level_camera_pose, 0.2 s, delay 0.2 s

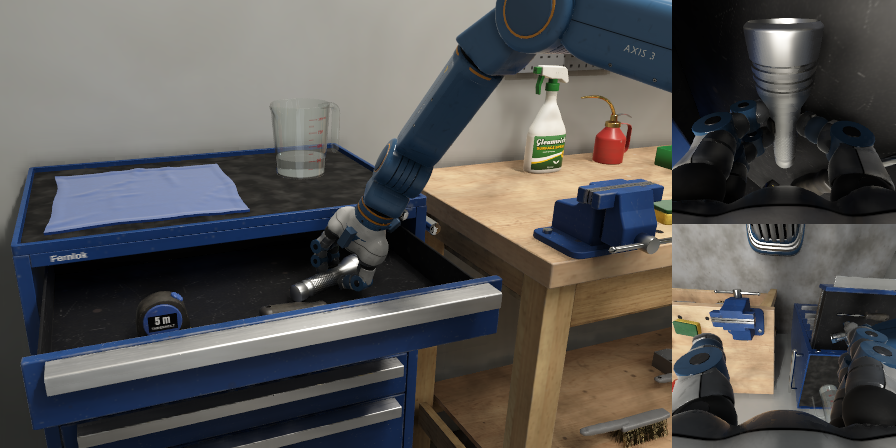R 374 46 903, 0 100 0, -93 0 -36, 115, tips 0 -72 116, 15 70 117, -15 70 117. L 7 434 958, -43 87 25, 64 49 -59, 21, tips 0 23 114, 15 -21 116, -15 -21 116. Camera 1319, 0 35 94, 100 -1 0
R593511476500600500407500464115t500500500i500500500m500500500 L502608489457587525564549441021t500500500i500500500m500500500

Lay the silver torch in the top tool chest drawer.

L502607489457587525564549441029t500505500i500495500m500494500
